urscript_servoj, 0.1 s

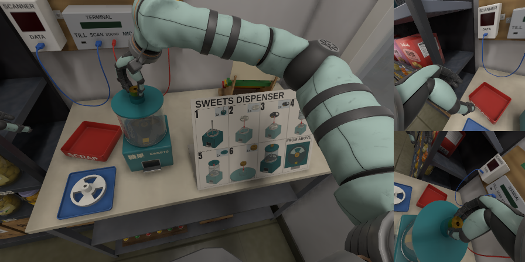R joints 94 44 -62 93 101 -81 53, 546 -8 289, 0 0 -100, 76 66 0, 23, tips 14 22 104, 18 56 105, 3 58 105. L joints 48 62 -17 132 87 -125 153, 497 241 286, 40 -41 -82, -70 -71 0, 46, tips 13 -10 105, 18 -68 105, 3 -69 105. Torso joints 246. Base. Head -19 42. Camera 136 -27 569, 61 -24 -75, -32 -95 4
servoj([1.6426, 0.7711, -1.0838, 1.6246, 1.7556, -1.4153, 0.9321]) # right
rq_move(183) # right
set_thumb([0.014, 0.022, 0.104]) # right
set_index([0.018, 0.056, 0.105]) # right
set_middle([0.003, 0.058, 0.105]) # right
servoj([0.8339, 1.0842, -0.2920, 2.3056, 1.5270, -2.1874, 2.6760]) # left
rq_move(108) # left
set_thumb([0.013, -0.010, 0.105]) # left
set_index([0.018, -0.068, 0.105]) # left
set_middle([0.003, -0.069, 0.105]) # left
set_torso([0.246])
set_base([0.000, 0.000, 0.0000])
set_head([-0.3319, 0.7328])

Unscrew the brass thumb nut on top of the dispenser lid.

servoj([1.5720, 0.7252, -0.9679, 1.4767, 1.9924, -1.4296, 0.3573]) # right
rq_move(229) # right
set_thumb([0.013, 0.037, 0.100]) # right
set_index([0.018, 0.048, 0.103]) # right
set_middle([0.003, 0.053, 0.104]) # right
servoj([0.8336, 1.0829, -0.2927, 2.3038, 1.5251, -2.1869, 2.6743]) # left
set_thumb([0.012, -0.010, 0.104]) # left
set_index([0.018, -0.069, 0.105]) # left
set_middle([0.004, -0.069, 0.105]) # left
set_base([0.000, 0.000, -0.0001])
set_head([-0.3291, 0.7330])
